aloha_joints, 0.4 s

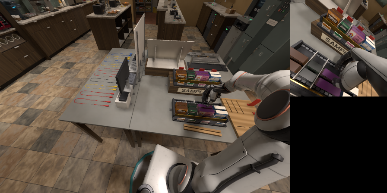R joints 12 14 108 5 44 -50, 606 -63 106, -22 -7 -97, 94 26 -23, 34, tips 21 39 176, 34 94 178, 9 94 178, -14 57 94, -31 56 85. Torso joints 447. Base. Camera 11 188 712, 58 26 -77, 41 -91 0
[0.204, 0.242, 1.885, 0.094, 0.765, -0.879, 0.25, 0.021, 0.039, 0.176, 0.034, 0.094, 0.178, 0.009, 0.094, 0.178, -0.014, 0.057, 0.094, -0.031, 0.056, 0.085, 0.447, 0.000, 0.000, 0.000]

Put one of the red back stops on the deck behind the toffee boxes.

[0.188, 0.181, 1.837, 0.018, 0.883, -0.847, 0.15, 0.021, 0.045, 0.176, 0.034, 0.086, 0.178, 0.009, 0.086, 0.178, -0.014, 0.057, 0.093, -0.030, 0.056, 0.085, 0.447, 0.000, 0.000, 0.000]
